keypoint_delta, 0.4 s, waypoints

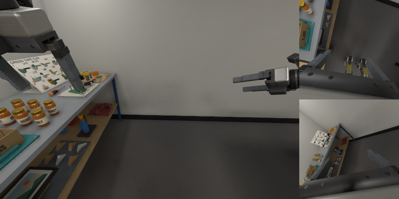R 383 172 417, -58 44 69, 80 48 36, 110. L -212 85 212, -1 97 25, 100 1 0, 110. Base. Camera 425, 0 50 86, 100 0 0

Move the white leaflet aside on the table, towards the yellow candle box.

R500500500499501500501499500 L500501500 B500500583
